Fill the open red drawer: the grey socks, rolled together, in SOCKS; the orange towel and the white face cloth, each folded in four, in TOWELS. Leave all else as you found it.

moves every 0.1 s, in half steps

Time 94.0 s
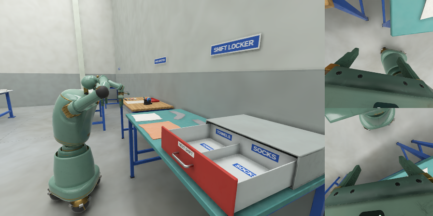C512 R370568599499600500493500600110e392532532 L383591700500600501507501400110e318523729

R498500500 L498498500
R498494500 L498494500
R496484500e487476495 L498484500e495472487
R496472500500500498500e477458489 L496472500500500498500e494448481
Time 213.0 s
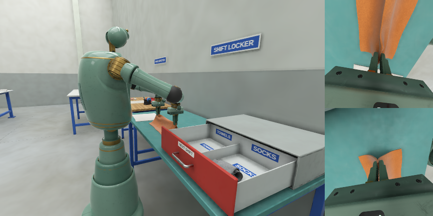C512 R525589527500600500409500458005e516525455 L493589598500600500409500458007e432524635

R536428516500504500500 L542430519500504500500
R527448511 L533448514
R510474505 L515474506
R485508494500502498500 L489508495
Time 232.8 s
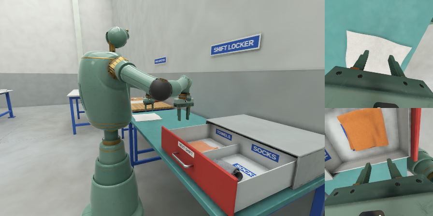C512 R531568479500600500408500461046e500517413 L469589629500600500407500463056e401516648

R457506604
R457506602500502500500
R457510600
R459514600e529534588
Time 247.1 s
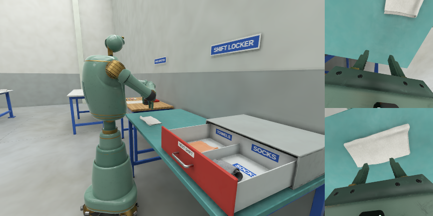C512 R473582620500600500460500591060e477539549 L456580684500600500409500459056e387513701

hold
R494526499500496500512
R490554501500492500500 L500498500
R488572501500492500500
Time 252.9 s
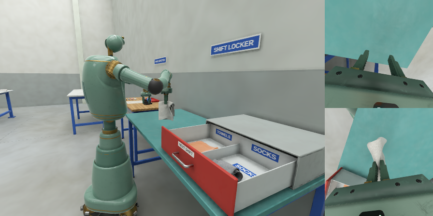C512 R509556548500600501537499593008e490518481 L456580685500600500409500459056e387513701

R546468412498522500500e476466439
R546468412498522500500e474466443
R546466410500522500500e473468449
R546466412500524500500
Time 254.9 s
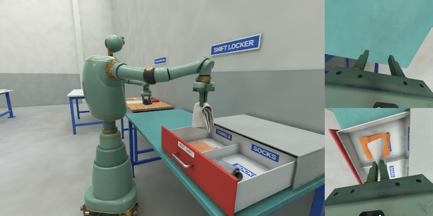C512 R557544460500600500591500541008e486502467 L456580684500600500409500459056e387513701

R504504496498502500500
hold
hold
R500500500
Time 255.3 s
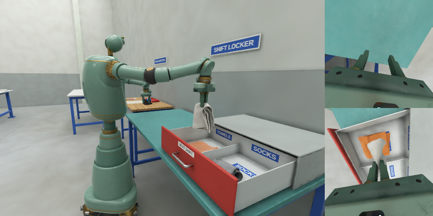C512 R557545460500600500591500541008e486502468 L456580685500600500409500459056e387513701

hold
hold
hold
hold
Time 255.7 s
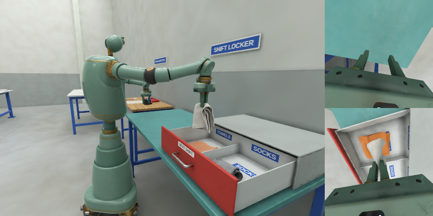C512 R557545460500600500591500541008e486502468 L456580684500600500409500459056e387513701

hold
hold
hold
hold
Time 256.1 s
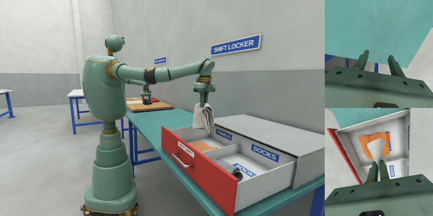C512 R557545460500600500591500541008e486502468 L456580684500600500409500459056e387513701

hold
hold
hold
hold
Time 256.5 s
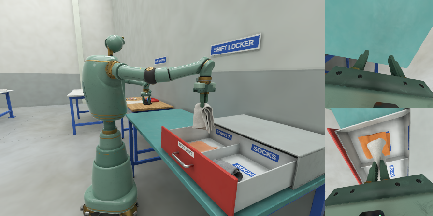C512 R557545460500600500591500541008e486502468 L456580684500600500409500459056e387513701

hold
hold
hold
hold
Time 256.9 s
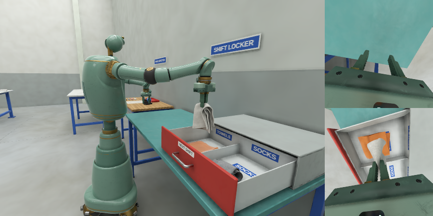C512 R557545460500600500591500541008e486502468 L456580684500600500409500459056e387513701

hold
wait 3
R511522509500502496500
R524546521499502490500
R535564528498500486500
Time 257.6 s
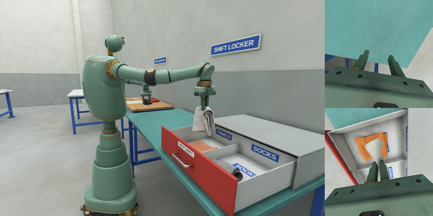C512 R560551463504600500591497540008e486504469 L456580684500600500409500459056e387513701

R543570531496500483500
R545570529492502481500
R542566525488502481500
R527562515492502485500
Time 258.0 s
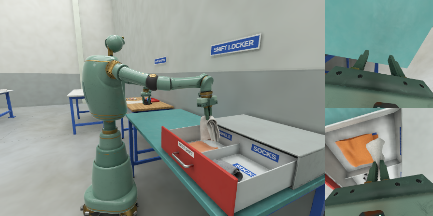C512 R569567469515599494591488540008e488511474 L456580685500600500409500459056e387513701

R510558505497500490500
R487558493506498497500
R466558484514498503500
R450556477515498508500
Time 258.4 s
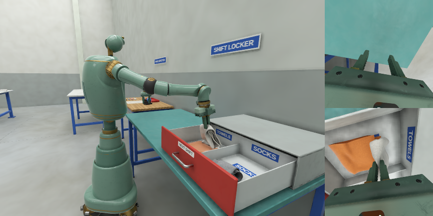C512 R565580467516599499591486540008e485517472 L456580684500600500409500459056e387513701

R441556473511498509500
R439554473507500509500
R437550473503500508500
R440544475501500508500
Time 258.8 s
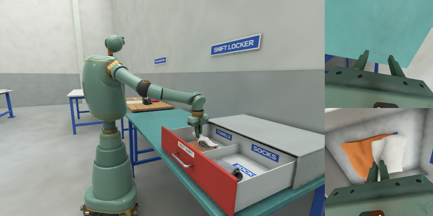C512 R552591461509600503591490540008e477520464 L456580684500600500409500459056e387513701

R444542476499500508500
R454534481499500508500
R464526484499500506500
R479514492
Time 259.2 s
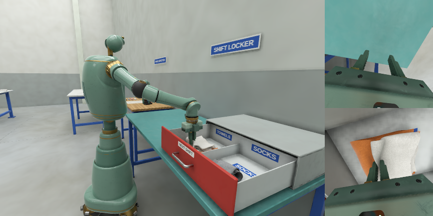C512 R543598457505600502591494540008e471520459 L456580684500600500409500459056e387513701

hold
R498498500500500502500
hold
R500500500
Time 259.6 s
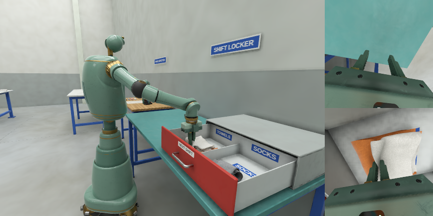C512 R542598457504600503591495540008e471520459 L456580684500600500409500459056e387513701

hold
R500500500498500500538
hold
R498498500500500500500
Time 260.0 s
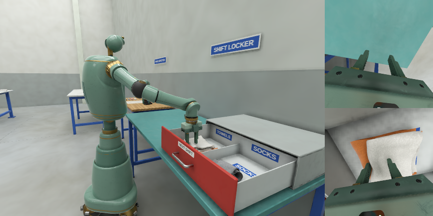C512 R542598457505600502591495540046e471520459 L456580684500600500409500459056e387513701

hold
R498496500
R498484500
R496468498
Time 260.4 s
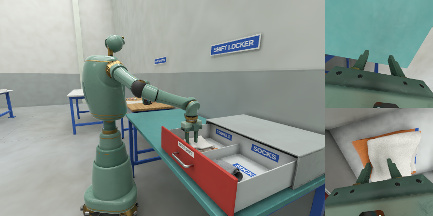C512 R542596457505600502591495540046e471519458 L456580684500600500409500459056e387513701

R498448498500500502500
R502430500
R508414505500500504500
R509406507497500506500
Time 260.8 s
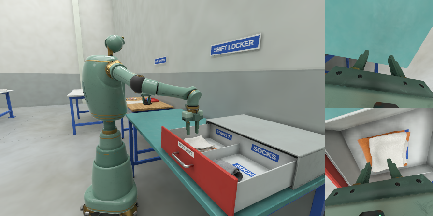C512 R543580457503600501591497540046e470512455 L456580684500600500409500459056e387513701

R502406502497500506500
R489414495
R475430489500500502500
R469448487
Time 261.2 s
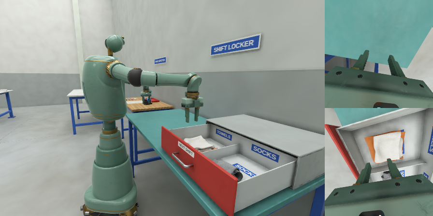C512 R540563456501600500592499540046e468504451 L456580684500600500409500459056e387513701

R479472492
hold
hold
hold
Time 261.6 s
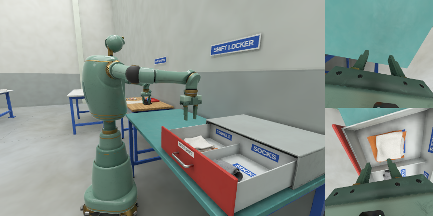C512 R539561455500600500592500540046e466501449 L456580684500600500409500459056e387513701

hold
hold
hold
hold
